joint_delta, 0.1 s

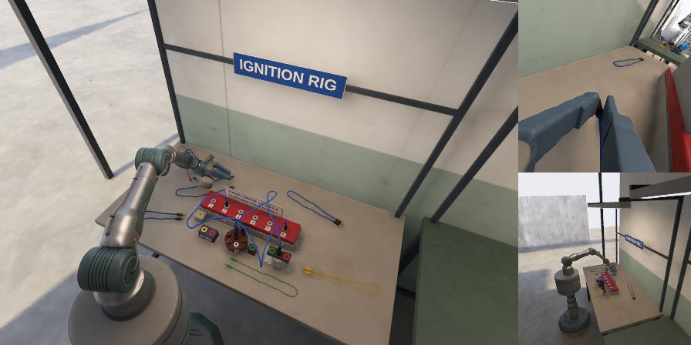R joints 0 77 61 -73 70 -49, 726 -226 77, 3 -90 -44, -100 -6 6, 11. Torso joints 266. Base. Camera -304 -443 1179, 70 4 -71, 7 -100 2

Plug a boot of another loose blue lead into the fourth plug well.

R533428525578471455490 B500500500
